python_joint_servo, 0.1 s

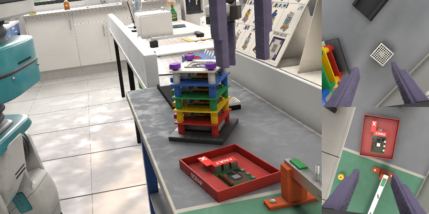R joints 106 29 -103 55 105 -94 90, 601 -265 249, 0 0 -100, 91 42 0, 64. L joints 88 19 -88 48 88 -90 2, 620 192 136, 0 0 -100, 47 88 0, 64. Torso joints 385. Base. Camera 510 -901 379, -7 95 -30, 99 4 -11
right.servo_j([1.852, 0.505, -1.803, 0.962, 1.825, -1.632, 1.573])
right.gripper.move(0.064)
left.servo_j([1.530, 0.329, -1.533, 0.843, 1.530, -1.566, 0.026])
left.gripper.move(0.064)
torso.move(0.385)
base.move(0.000, 0.000, 0.000)

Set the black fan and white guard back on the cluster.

left.servo_j([1.468, 0.338, -1.519, 0.815, 1.493, -1.517, 0.417])
